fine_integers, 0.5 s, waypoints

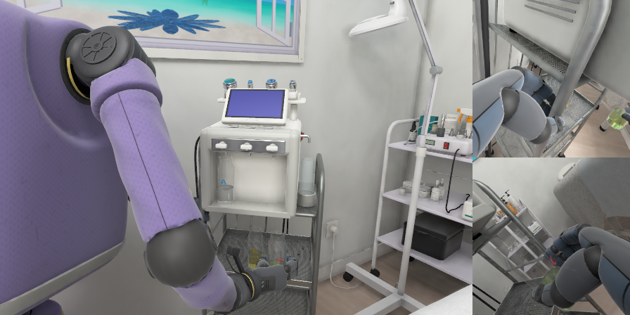R 346 -505 623, 98 4 -17, 4 -100 -1, 40, tips 16 12 106, 26 67 107, 7 67 107. L 431 -271 669, -32 -77 -56, -92 38 -1, 9, tips 17 -28 104, 26 -52 107, 7 -53 107. Camera -389 -579 1075, 94 23 -24, 24 -97 0
34591,-50488,62311,-23814,-450,-19979,3957,1644,1174,10573,2632,6691,10677,718,6692,10677,43065,-27105,66941,12425,-18704,6672,923,1709,-2769,10437,2632,-5249,10668,718,-5254,10670

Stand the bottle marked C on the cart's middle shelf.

45908,-50760,59523,-23862,-405,-19941,2564,1804,2786,10361,2632,5575,10459,718,6074,10559,42882,-27100,66922,12511,-18536,6666,0,1916,-4644,9718,2632,-3512,9859,718,-4217,10260
